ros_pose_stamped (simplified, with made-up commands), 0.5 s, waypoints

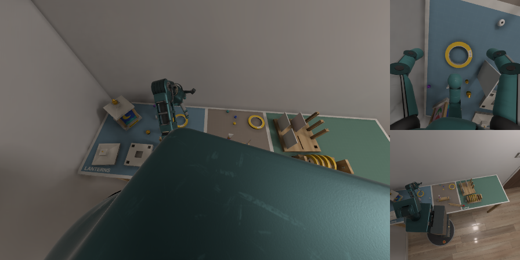R 284 -486 139, -3 -9 -100, 8 99 -9, 100, tips 0 -77 153, 66 38 153, 18 -11 99. Base. Head -72 61. Camera 50 -62 740, 15 -46 -88, -95 -31 0
pose: {position: {x: 0.2840, y: -0.4861, z: 0.1386}, orientation: {x: -0.040, y: -0.998, z: 0.043, w: 0.013}}
gripper: {position: 0.0995}
thumb: {thumb_x: 0.0000, thumb_y: -0.0766, thumb_z: 0.1525}
index: {index_x: 0.0661, index_y: 0.0382, index_z: 0.1526}
middle: {middle_x: 0.0184, middle_y: -0.0106, middle_z: 0.0993}
base: {forward: 0.0000, left: 0.0000, turn_left: 0.000}
head: {pan: -1.258, tilt: 1.071}

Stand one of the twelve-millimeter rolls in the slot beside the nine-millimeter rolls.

pose: {position: {x: 0.3049, y: -0.4763, z: 0.0895}, orientation: {x: -0.016, y: -0.978, z: 0.115, w: 0.174}}
thumb: {thumb_x: 0.0000, thumb_y: -0.0761, thumb_z: 0.1526}
index: {index_x: 0.0669, index_y: 0.0382, index_z: 0.1527}
middle: {middle_x: 0.0185, middle_y: -0.0108, middle_z: 0.0998}
base: {forward: 0.0002, left: 0.0000, turn_left: 0.000}
